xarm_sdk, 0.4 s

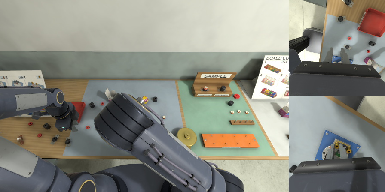R 367 79 866, 0 0 -100, -50 86 0, 16. L 334 328 987, 0 0 -100, 99 17 0, 24. Base. Head 0 52. Camera 47 2 1591, 61 0 -79, 0 -100 0
right.set_servo_cartesian([367.2, 78.8, 866.1, 179.9, 0.0, -149.8])
right.set_gripper_position(122)
left.set_servo_cartesian([334.0, 328.5, 987.2, 179.9, 0.1, 99.8])
left.set_gripper_position(188)
base.move(0.0, 0.0, 0.0)
head.move(0.1, 52.0)

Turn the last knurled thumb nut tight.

right.set_servo_cartesian([368.0, 78.8, 867.5, 180.1, 0.2, -149.9])
right.set_gripper_position(238)
left.set_servo_cartesian([334.1, 328.7, 987.0, 179.9, 0.1, 99.8])
left.set_gripper_position(190)
base.move(-0.1, -0.1, 0.0)
